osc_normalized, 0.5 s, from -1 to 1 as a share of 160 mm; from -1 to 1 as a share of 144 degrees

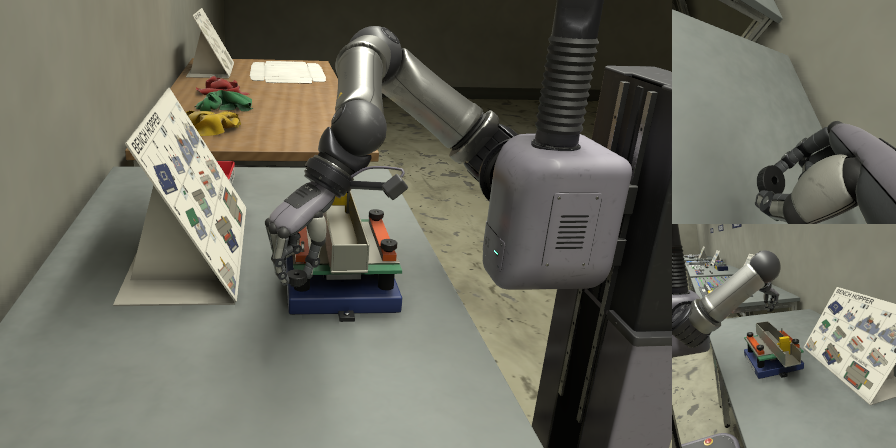R 435 142 147, 0 0 -100, 88 47 0, 11, tips 12 22 104, 12 55 105, 6 38 52, -8 36 47. Base. Camera 476 885 522, -11 -92 -38, -99 10 4

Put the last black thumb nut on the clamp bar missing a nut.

[-0.020, -0.190, 0.036, 0.000, 0.000, 0.143, 1.00, 0.000, 0.000, 0.000, 0.000, 0.000, 0.000, 0.000, 0.000, 0.000, 0.000, 0.000, 0.000, 0.000, 0.000, 0.000]
